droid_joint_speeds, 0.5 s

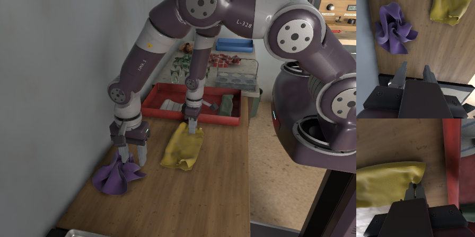R joints -2 48 40 81 17 10 -12, 426 -168 794, 1 5 -100, -5 -100 -5, 8. L joints 1 47 14 83 0 35 -91, 521 198 931, 1 0 -100, -100 0 -1, 44. Torso joints 776. Base. Camera 251 685 1419, 23 -81 -55, -97 -26 -2

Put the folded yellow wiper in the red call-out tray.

[-0.01, -0.05, -0.08, 0.12, -0.18, 0.02, 0.19, 0.93, 0.00, -0.01, 0.00, 0.01, 0.00, 0.00, 0.00, 0.53, 0.000, 0.000, 0.000, 0.000]
